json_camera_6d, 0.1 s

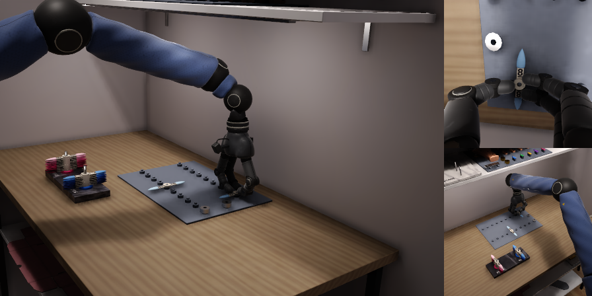R 43 125 1379, 0 97 23, -59 -19 78, 10, tips 0 -17 158, 15 16 160, -15 16 160. Base. Camera 534, 3 -96 -29
{"arm": {"position": [0.043, 0.125, 1.379], "rotation": [-0.807, 0.142, -0.574, -0.591, -0.187, 0.785], "gripper": 0.010, "thumb": [0.000, -0.017, 0.158], "index": [0.015, 0.016, 0.160], "middle": [-0.015, 0.016, 0.160]}, "base": [0.000, 0.000, 0.000]}

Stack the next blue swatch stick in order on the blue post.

{"arm": {"position": [0.044, 0.118, 1.377], "rotation": [-0.807, 0.142, -0.573, -0.591, -0.187, 0.785], "gripper": 0.000, "thumb": [0.000, -0.013, 0.156], "index": [0.015, 0.013, 0.159], "middle": [-0.015, 0.014, 0.159]}, "base": [0.000, 0.000, 0.000]}
